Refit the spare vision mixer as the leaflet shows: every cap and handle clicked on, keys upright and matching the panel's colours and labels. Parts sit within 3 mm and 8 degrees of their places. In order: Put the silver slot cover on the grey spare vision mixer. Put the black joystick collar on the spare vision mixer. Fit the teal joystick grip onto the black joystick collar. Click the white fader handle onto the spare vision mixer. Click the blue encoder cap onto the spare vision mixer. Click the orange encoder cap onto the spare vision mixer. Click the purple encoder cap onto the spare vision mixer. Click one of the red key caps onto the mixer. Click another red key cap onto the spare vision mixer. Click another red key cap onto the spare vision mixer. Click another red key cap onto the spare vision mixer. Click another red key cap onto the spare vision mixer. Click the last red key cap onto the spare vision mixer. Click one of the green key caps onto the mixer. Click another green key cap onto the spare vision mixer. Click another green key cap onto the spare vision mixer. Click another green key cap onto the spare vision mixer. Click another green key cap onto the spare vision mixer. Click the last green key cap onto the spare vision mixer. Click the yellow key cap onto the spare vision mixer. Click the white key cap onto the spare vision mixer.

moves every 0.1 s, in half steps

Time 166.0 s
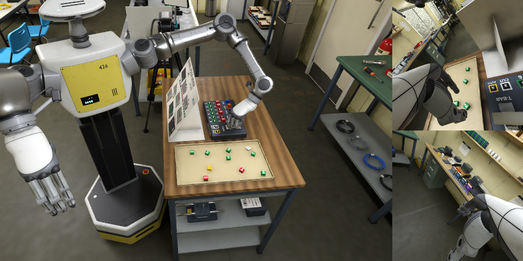C544 R430623325500600500557500418104t509490633i525612635m507613635r489613631e337609336 L557693454498600500584502554024t514477634i516421635m507453580r489457571e539605530

L515512393499482496500
L514520396500482497500
L516526397499482499500
L514538402497482497500
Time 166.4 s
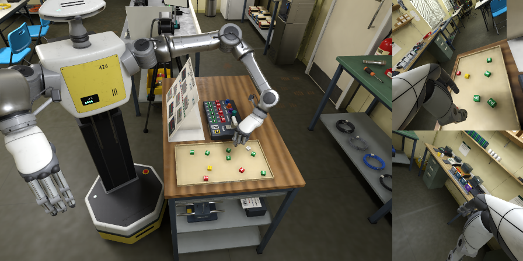C544 R430623325500600500557500418104t509490633i525612635m507613635r489613631e337608336 L562698432498600500576501565024t514477634i516421635m507453580r489457571e544612514

L514548410499484496500
L510556427499488496500
L507562445497490497500e505544437
L503560468497494497500
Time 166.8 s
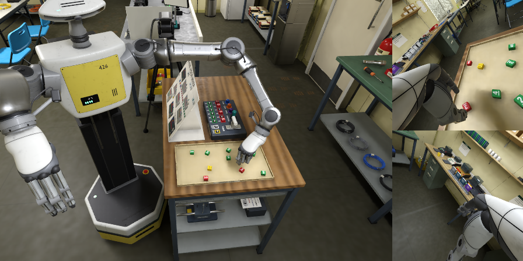C544 R430623325500600500557500418104t509490633i525612635m507613635r489613631e337608336 L564711417499600500570501571024t514477634i516421635m507453580r489457571e547621499

L501550483499496499500
L500536497
L499522501
L499508501
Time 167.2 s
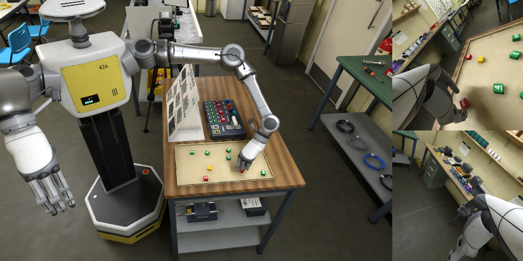C544 R430623325500600500557500418104t509490633i525612635m507613635r489613631e337608336 L565718415499600500569501572024t514477634i516421635m507453580r489457571e547626496

L497502503500500497500
hold
hold
hold
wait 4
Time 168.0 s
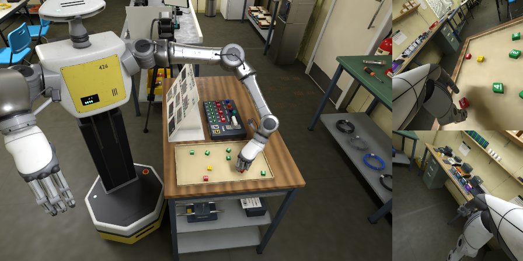C544 R430623325500600500557500418104t509490633i525612635m507613635r489613631e337608336 L565718416500600500569500572024t514477634i516421635m507453580r489457571e547626496

L499506501t501496500i500502500
L499514501t501495500i500504500
L497518500t501495500
L496518498t501495500i500504500
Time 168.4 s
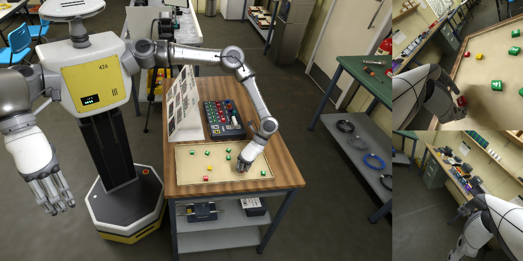C544 R430623325500600500557500418104t509490633i525612635m507613635r489613631e337608336 L565721416500600500569500572018t515472634i516425635m507453580r489457571e547628495

L497514500t501496500i500504500
L497506503t501496500i500504500
L497500503t501496500i500504500
Lt501496500i500504500
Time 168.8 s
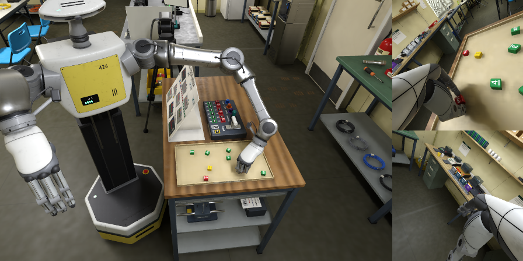C544 R430623325500600500557500418104t509490633i525612635m507613635r489613631e337608336 L565723416500600500569500572010t516467634i516429635m507453580r489457571e547629495

Lt501496500i500504500
Lt500496500i500504500
Lt501496500i501505500
L497496500t501488496i502512496m500500499r500500499
L499490501t503475490i505525490m500500496r500500497
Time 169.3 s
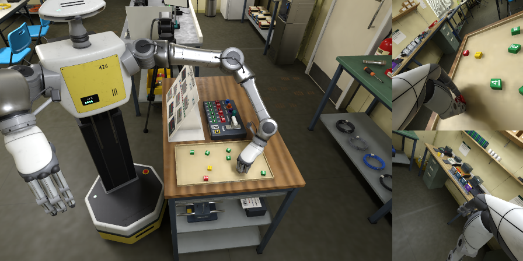C544 R430623325500600500557500418104t509490633i525612635m507613635r489613631e337608336 L565723416500600500569500572006t516464635i517432636m507453580r489457571e547629495

L497478503t504464482i506534482
L497460508t504465483i505533483m500500497r500500497
L495444515500502500500t504465483i503535482m500500497r500500497
L492428534500506500500t504466484m500500497r500500497
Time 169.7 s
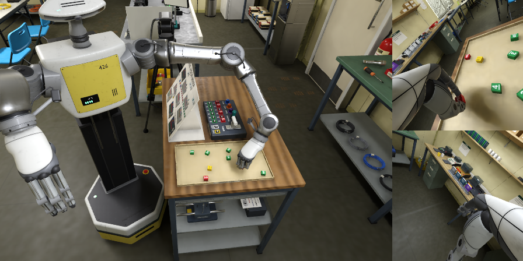C544 R430623325500600500557500418104t509490633i525612635m507613635r489613631e337608336 L565716417500600500570500572004t516463634i518433635m507452575r489456567e547624498

L487420555499510501500t505465483i506534483m500500497r500500497
L485424573499514501500t505465483m500500497r500499497
L484434584500516503500t505465483m500500497r500499497
L483448593500518503500t505465483m500500497r500499497
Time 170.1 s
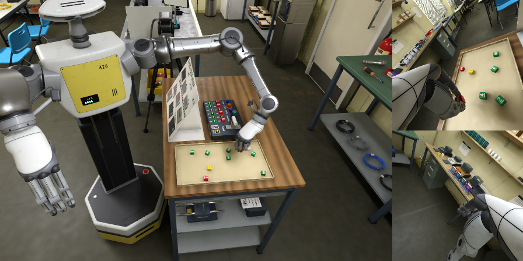C544 R430623325500600500557500418104t509490633i525612635m507613635r489613631e337608336 L562700431500600499576501565004t516463634i517434635m507452572r489456563e545613512

L483458598500518503500t505465483m500500497r500499498
L481466602501520501500t505465483m500499497
L478472605503520503500t505465483r500498499
L480480607501520504500t505465483
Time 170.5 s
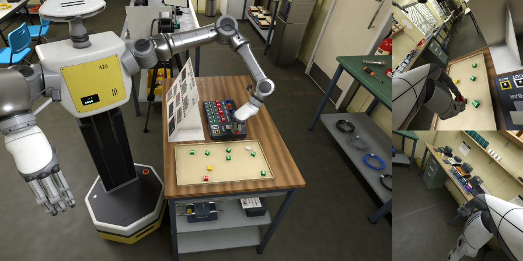C544 R430623325500600500557500418104t509490633i525612635m507613635r489613631e337608336 L558693452500600498584501554004t516463634i517434635m507451568r489454561e540606528

L480486607500520503500t505465483
L480490607500520503500t505465483
L478496608503520503500t505465483
L480502609503522503500t505465483
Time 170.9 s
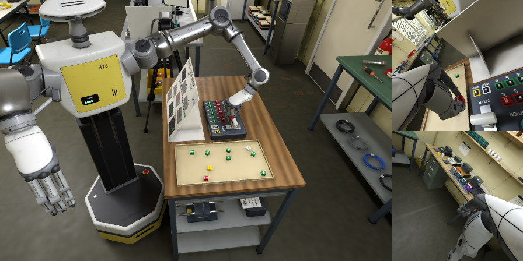C544 R430623325500600500557500418104t509490633i525612635m507613635r489613631e337608336 L554691474498600498591502542004t516463634i517434635m507451568r489453560e533601541

L478506608503522503500t505465483
L480512607501520501500t505465483
L480520607501520501500t505465483
L480528604503520503500t505465483
